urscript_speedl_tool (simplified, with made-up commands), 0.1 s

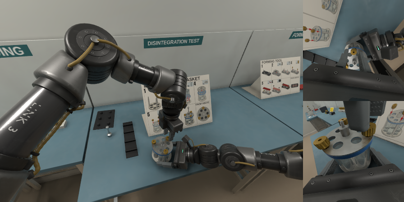R 53 568 338, -88 39 28, 31 0 95, 95. L 77 469 369, 0 100 0, 48 0 -88, 31. Base. Camera 584, 0 59 80, 100 0 0

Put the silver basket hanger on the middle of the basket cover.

right: speedl(in_tool([0.000, 0.000, 0.000, 0.00, 0.00, 0.00]), a=5)
right: rq_move(57)
left: speedl(in_tool([-0.083, -0.084, -0.146, 0.06, 0.21, -0.23]), a=5)
left: rq_move(151)
set_base([0.000, 0.000, 0.00])
